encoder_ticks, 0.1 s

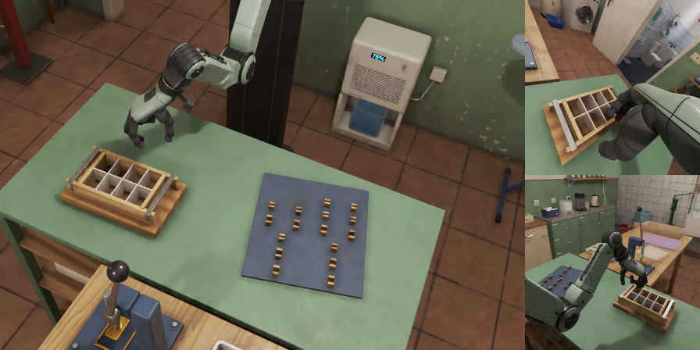R joints 25 25 108 -26 -110 42, 565 -300 203, 4 10 -99, 17 -98 -9, 55, tips 19 19 149, 31 93 150, 8 93 150, -13 48 79. Torso joints 730. Base. Camera 1602 -65 1333, -64 4 -77, -2 100 7
2334,2338,3278,1754,796,2530,55,19,19,149,31,93,150,8,93,150,-13,48,79,730,0,0,2048

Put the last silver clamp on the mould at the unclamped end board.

2280,2312,3342,1722,779,2479,55,19,19,149,31,93,150,8,94,150,-13,48,79,730,0,0,2048
